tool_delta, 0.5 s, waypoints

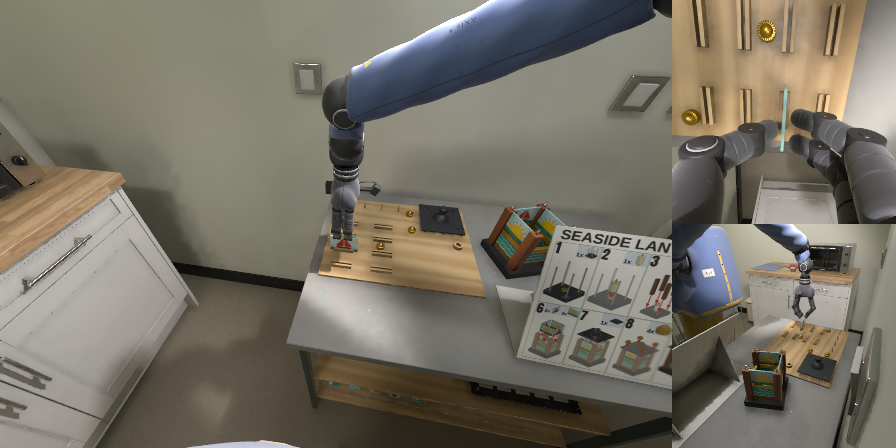R 23 513 537, 0 100 0, -17 0 -99, 11, tips 0 -18 176, 15 16 178, -15 16 178. Base. Camera 612, 0 68 74, 100 0 0

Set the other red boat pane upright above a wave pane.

R500500528500500500499t500501500i500500500m500500500 B500500500
